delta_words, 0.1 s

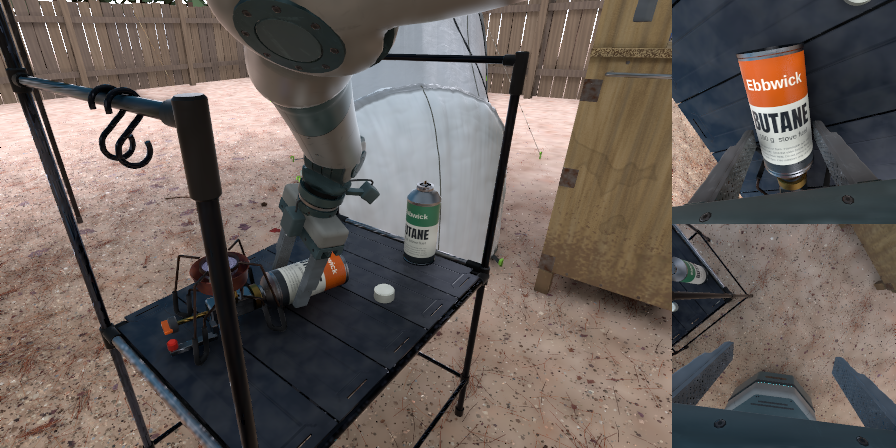R 501 -18 625, 0 100 0, 100 0 6, 128. L -86 389 568, -32 93 16, 50 31 -81, 74. Camera 429, -1 44 90, 100 2 0

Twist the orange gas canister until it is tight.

R right 0 tipaway 0 L right 3 tipaway 8 tipleft 4
